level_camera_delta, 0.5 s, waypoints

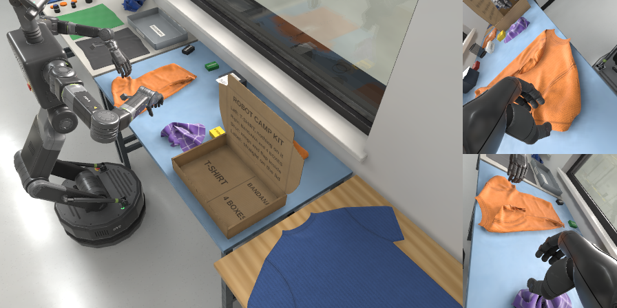R -369 1244 1433, 0 99 10, 1 -10 99, 40, tips 15 19 124, 21 74 125, 4 74 125, -12 75 122, -28 77 109. L -614 1336 1847, 0 100 1, -65 0 76, 35, tips 15 -23 124, 21 -72 125, 4 -73 125, -13 -74 121, -27 -75 110. Base. Camera 1385, 0 74 68, 100 -1 0

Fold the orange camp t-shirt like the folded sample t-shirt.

R502500500500500500499t500500500i500500500m500500500r500500500l500500500 L513534499500514500499t500500500i500501501m500502500r500502500l500502500 B500500500
